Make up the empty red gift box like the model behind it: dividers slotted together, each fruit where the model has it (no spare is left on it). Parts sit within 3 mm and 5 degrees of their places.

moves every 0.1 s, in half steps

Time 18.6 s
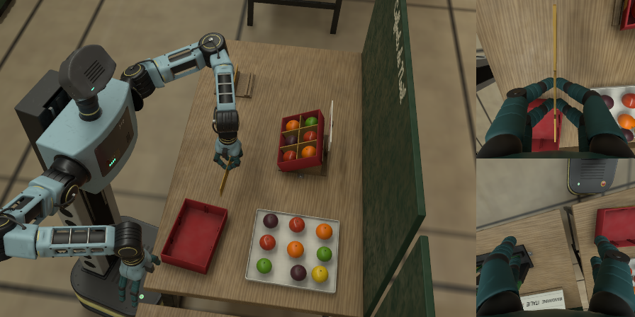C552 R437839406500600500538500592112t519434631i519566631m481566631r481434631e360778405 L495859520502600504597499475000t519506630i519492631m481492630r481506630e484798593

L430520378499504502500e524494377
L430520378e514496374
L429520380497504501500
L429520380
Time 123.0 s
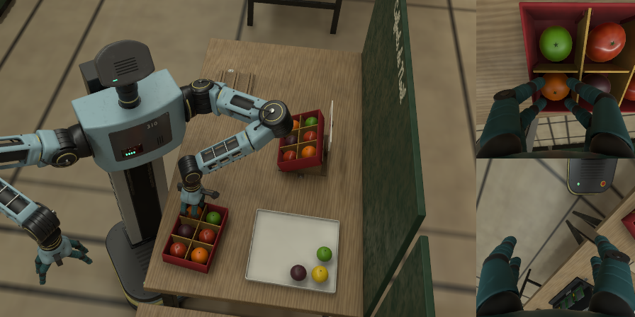C552 R383839416500600500588500547112t519434631i519566631m481566631r481434631e323778464 L467883492500600500471500404030t519523631i519477631m481478631r481522631e532800519

L501512504t500496500i500505500m500504500r500495500
L501510503i500505500m500504500r500495500
L501508503t500496500i500504500m500504500r500496500
Lt500496500
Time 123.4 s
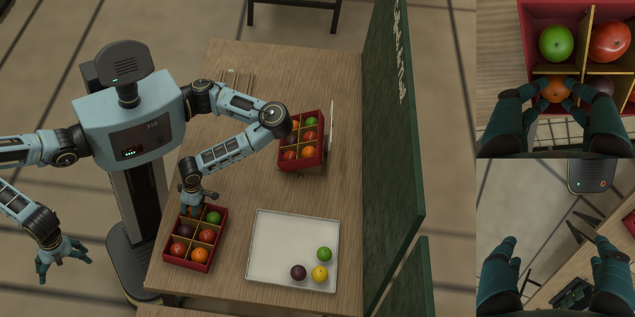C552 R382839417500600500588500547112t519434631i519566631m481566631r481434631e323778464 L467885492500600500471500404020t519519631i519482631m481482631r481517631e532800519

Lt500499500i500503499m500503499r500496499
L497502503t500497498i500508497m500508497r500492497
L495502502t500494497i500512495m500512495r500487495
L495502502
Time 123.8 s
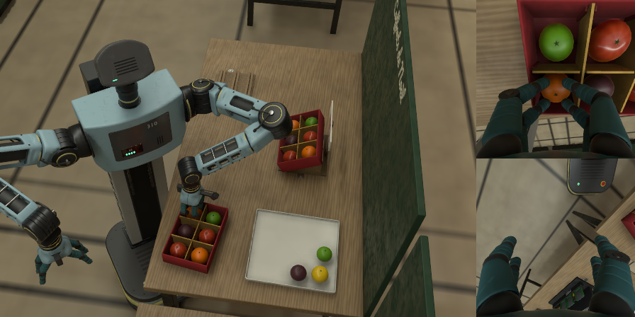C552 R383839417500600500588500547112t519434631i519566631m481566631r481434631e323778464 L466885492500600500471500404017t519516630i519484630m481484630r481517631e532800519

L495502502m500511496
hold
hold
Lt500498500i500507498m500506498r500492497
L499500502t500503501i500499500m500498500r500500499
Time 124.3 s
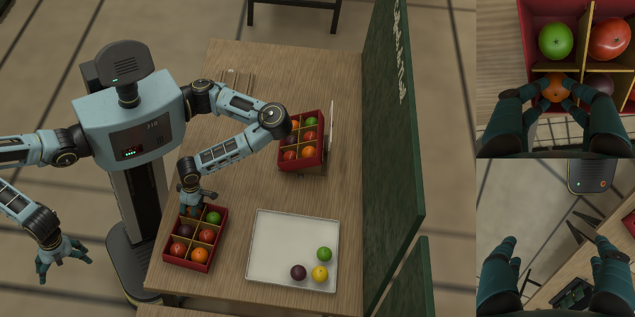C552 R383839417500600500588500547112t519434631i519566631m481566631r481434631e323778464 L466884492500600500471500404016t519516630i519484630m481484630r481517631e532800518

L499494502t500507501i500493501m500493501r500506500
L499488502t500507501i500492501m500492501r500507500
L501486503i500492501r500506501
L501490503i500496501
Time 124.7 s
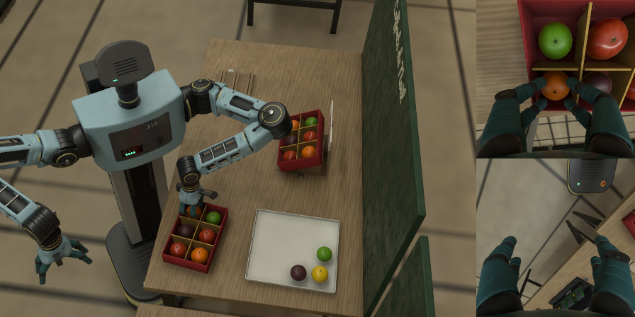C552 R382839416500600500588500547112t519434631i519566631m481566631r481434631e323778464 L466883492500600500471500404029t519523631i519478631m481478631r481522631e532800518

Li500499500
hold
hold
L496476501t500512500i500488500m500488500r500512500
L491450495t500520500i500481500m500480500r500520500
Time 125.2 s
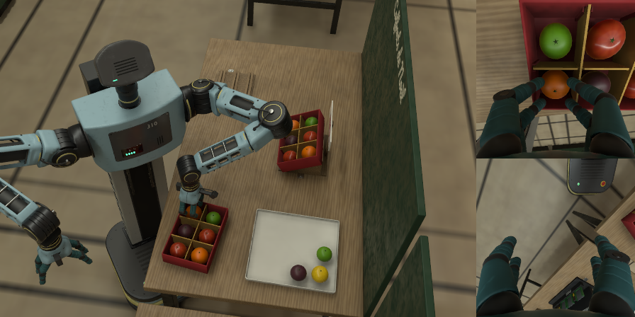C552 R383839416500600500588500547112t519434631i519566631m481566631r481434631e323778464 L466882492500600500471500404035t519526631i519475631m481475631r481525631e532799519

L471428479i500482500
L452420462
L432420447m500495500e446458448
L422424439
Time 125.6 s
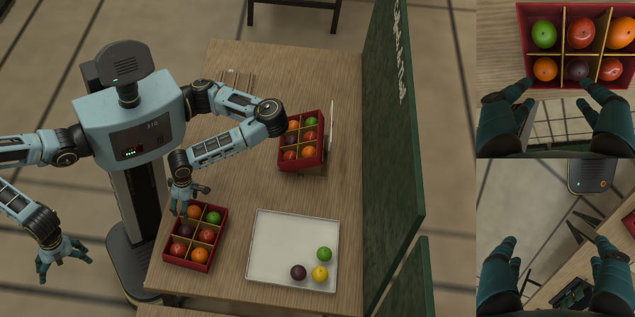C552 R383839417500600500588500547112t519434631i519566631m481566631r481434631e323778464 L459869486500600500471500404069t519543631i519458631m481458631r481542631e527793514

L421432441
L427440447499500502500
L444454460
L461466472
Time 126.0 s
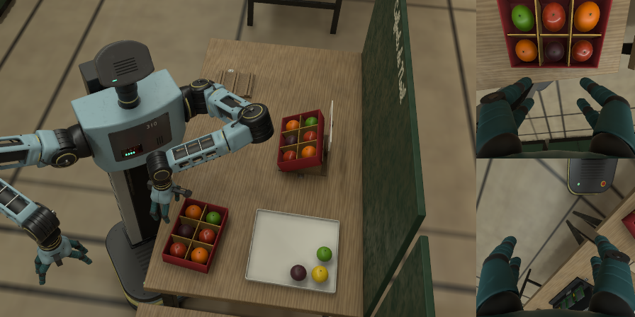C552 R382839416500600500588500547112t519434631i519566631m481566631r481434631e323778464 L446858476500600501471501404070t519543631i519457631m481457631r481543631e516788505

L479482486
hold
hold
hold
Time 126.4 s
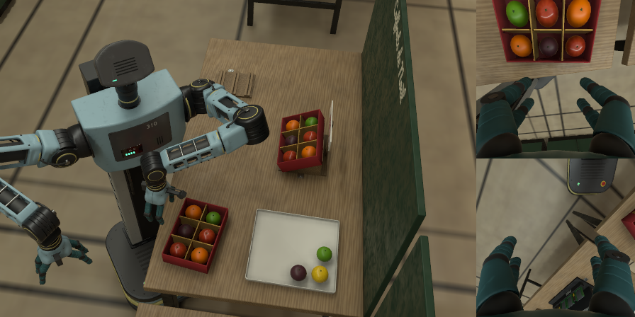C552 R382839417500600500588500547112t519434631i519566631m481566631r481434631e323778464 L443856474500600500471500404070t519543631i519457631m481457631r481543631e513788503

hold
hold
hold
hold
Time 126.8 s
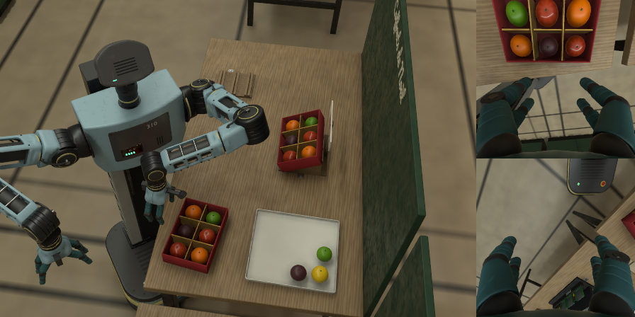C552 R382839417500600500588500547112t519434631i519566631m481566631r481434631e323778464 L443856474500600500471500404070t519543631i519457631m481457631r481543631e513788503

L501498503
hold
hold
hold
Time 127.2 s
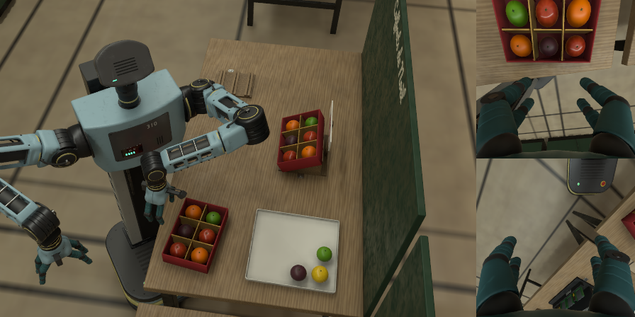C552 R382839417500600500588500547112t519434631i519566631m481566631r481434631e323778464 L443856474500600500471500404070t519543631i519457631m481457631r481543631e513788504

done
